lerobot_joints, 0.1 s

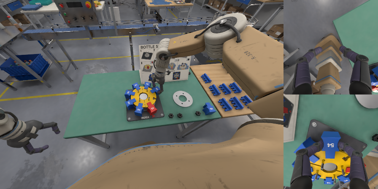R joints 96 19 -127 73 -57 16 -46, 461 -249 84, -1 1 -100, -98 -22 1, 32, tips 0 -25 145, 0 24 146. L joints 107 58 -117 130 -75 -2 -55, 289 347 152, 0 0 -100, 83 -56 0, 47, tips 0 32 146, 0 -32 146. Torso joints 581. Base. Head -17 54. Camera 88 -20 621, 55 -17 -82, -30 -95 0
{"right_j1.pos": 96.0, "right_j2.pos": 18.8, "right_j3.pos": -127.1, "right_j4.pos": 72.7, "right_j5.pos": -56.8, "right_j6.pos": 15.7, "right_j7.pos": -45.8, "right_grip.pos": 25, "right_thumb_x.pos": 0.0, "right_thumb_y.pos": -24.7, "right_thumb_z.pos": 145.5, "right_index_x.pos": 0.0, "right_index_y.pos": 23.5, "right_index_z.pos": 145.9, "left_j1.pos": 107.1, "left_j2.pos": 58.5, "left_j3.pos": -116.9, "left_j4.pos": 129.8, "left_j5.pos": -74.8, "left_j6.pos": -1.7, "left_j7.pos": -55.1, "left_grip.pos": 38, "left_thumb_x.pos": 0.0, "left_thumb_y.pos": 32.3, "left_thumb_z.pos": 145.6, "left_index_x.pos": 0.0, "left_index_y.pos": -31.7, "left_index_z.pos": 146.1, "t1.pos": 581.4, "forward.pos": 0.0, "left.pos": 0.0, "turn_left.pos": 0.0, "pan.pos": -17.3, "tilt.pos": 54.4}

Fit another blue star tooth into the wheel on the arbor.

{"right_j1.pos": 95.7, "right_j2.pos": 18.7, "right_j3.pos": -127.1, "right_j4.pos": 72.6, "right_j5.pos": -56.6, "right_j6.pos": 15.3, "right_j7.pos": -45.8, "right_grip.pos": 13, "right_thumb_x.pos": 0.0, "right_thumb_y.pos": 0.0, "right_thumb_z.pos": 135.5, "right_index_x.pos": 0.0, "right_index_y.pos": -12.2, "right_index_z.pos": 129.0, "left_j1.pos": 107.0, "left_j2.pos": 58.5, "left_j3.pos": -116.9, "left_j4.pos": 129.8, "left_j5.pos": -74.8, "left_j6.pos": -1.7, "left_j7.pos": -55.1, "left_grip.pos": 38, "left_thumb_x.pos": 0.0, "left_thumb_y.pos": 32.2, "left_thumb_z.pos": 145.6, "left_index_x.pos": 0.0, "left_index_y.pos": -31.7, "left_index_z.pos": 146.1, "t1.pos": 581.5, "forward.pos": 0.0, "left.pos": 0.0, "turn_left.pos": 0.0, "pan.pos": -17.2, "tilt.pos": 54.4}
